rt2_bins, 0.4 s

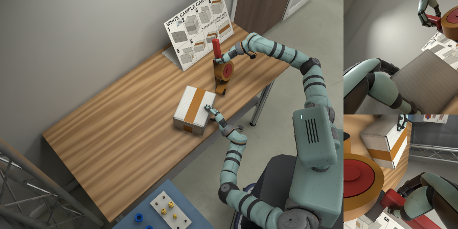R 577 -487 186, 69 -28 -67, 39 92 1, 16, tips 15 23 105, 18 52 105, 3 52 104. L 535 -233 66, 81 -38 -45, -41 19 -89, 78, tips 13 6 105, 18 -85 106, 3 -85 105. Base. Camera 387 535 1419, 21 -45 -87, -93 -36 -4

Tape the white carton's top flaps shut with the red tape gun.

0 113 140 134 115 98 172 250 128 128 128 128 128 128 128 129 129 128 128 128 128 128 128 56 128 128 128 128 128 128 128 127 129 128 128 128
